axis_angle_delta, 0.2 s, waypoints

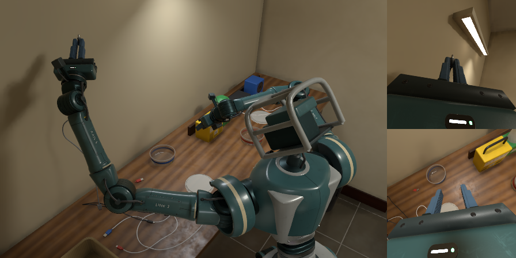R 523 33 263, 66 12 -74, 17 -99 0, 44. L 524 478 714, 79 -36 50, -41 -91 0, 9. Base. Camera -500 627 1087, 72 -38 -58, -47 -88 0

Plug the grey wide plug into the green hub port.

right position: 0.0 0.0 0.0
left position: 1.2 -2.2 -2.3; rotation: 0.19 0.35 -0.92 3.8; gripper: 0.0
base: 0.0 0.0 0.0
